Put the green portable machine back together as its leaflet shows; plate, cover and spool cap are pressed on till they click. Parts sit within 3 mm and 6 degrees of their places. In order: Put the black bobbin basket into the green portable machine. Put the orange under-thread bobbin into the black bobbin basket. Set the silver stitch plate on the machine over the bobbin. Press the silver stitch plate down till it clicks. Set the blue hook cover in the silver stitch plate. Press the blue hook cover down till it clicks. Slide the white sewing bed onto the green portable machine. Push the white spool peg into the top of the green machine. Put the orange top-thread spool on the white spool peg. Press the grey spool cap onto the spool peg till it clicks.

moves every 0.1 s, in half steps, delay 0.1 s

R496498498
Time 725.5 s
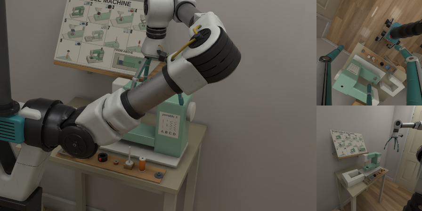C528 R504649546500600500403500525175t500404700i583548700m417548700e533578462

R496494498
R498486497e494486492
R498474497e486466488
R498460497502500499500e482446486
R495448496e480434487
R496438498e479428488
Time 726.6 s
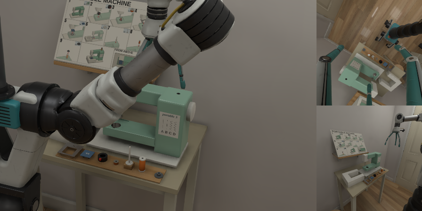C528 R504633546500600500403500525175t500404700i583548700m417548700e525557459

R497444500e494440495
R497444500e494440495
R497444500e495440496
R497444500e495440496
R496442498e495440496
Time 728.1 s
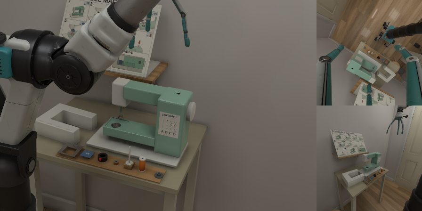C528 R504599546500600500403500525175t500404700i583548700m417548700e518516459

R496468498e494456499
R496482498e494474499
hold
hold
hold
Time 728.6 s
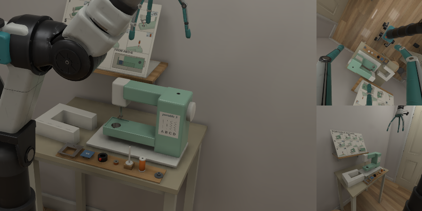C528 R504594546500600500403500525175t500404700i583548700m417548700e516507459

B500501501
B500506510
B500517526
B499529542
B498538554
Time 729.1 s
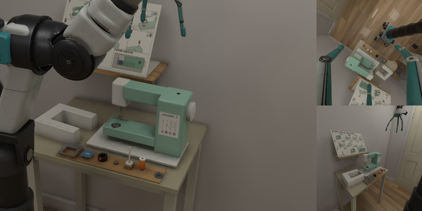C528 R498594552499600501402499519175t500404700i583548700m417548700e514507463

B498542562
B498542563
B499538557
B499529546
B499518531
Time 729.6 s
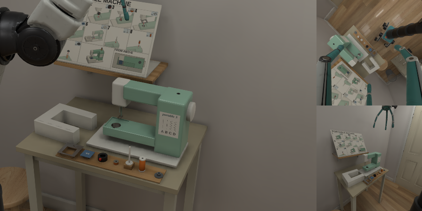C528 R453593573501600500400501497175t500404700i583548700m417548700e491506490

B499507514
hold
hold
hold
hold
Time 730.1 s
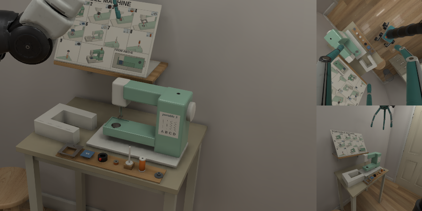C528 R450593575499600500400500494175t500404700i583548700m417548700e489508495

hold
hold
hold
R495496498
hold
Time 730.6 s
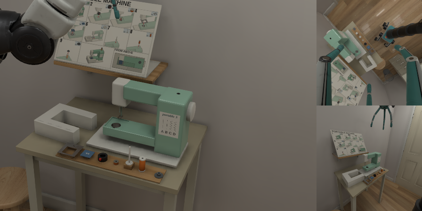C528 R448593575500600500400500494175t500404700i583548700m417548700e487507495

hold
hold
hold
hold
hold
R502498495
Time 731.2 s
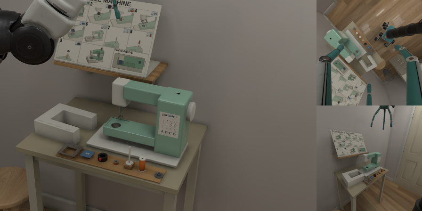C528 R449593575500600500400500494175t500404700i583548700m417548700e487507495

R512500492
R525502487503498501500
R537506483
R548510479503496503500
R557516474504494505500e546540457
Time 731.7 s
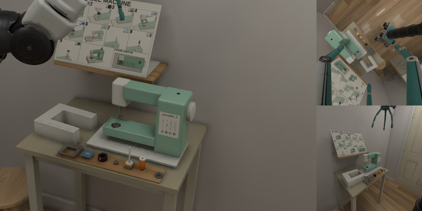C528 R453594573499600501400499493175t500404700i583548700m417548700e490509492

R562524470504492505500e555550450
R564534463502490506500
R564544459502488506500
R562554460503484508500
R553564458501480510500e570596453
